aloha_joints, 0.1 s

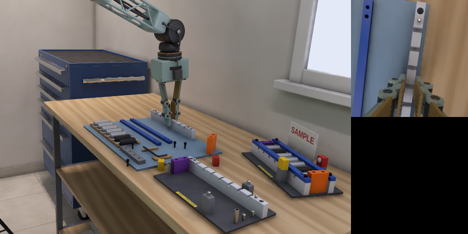R joints -7 83 29 0 62 98, 1157 136 45, 10 1 -100, 100 -1 10, 15. Torso joints 264. Base. Camera 421 -951 429, 55 79 -27, 83 -56 6
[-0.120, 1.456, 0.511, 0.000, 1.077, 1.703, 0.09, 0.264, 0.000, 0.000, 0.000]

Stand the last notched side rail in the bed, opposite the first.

[-0.115, 1.397, 0.573, 0.001, 1.075, 1.697, 0.04, 0.264, 0.000, 0.000, 0.000]
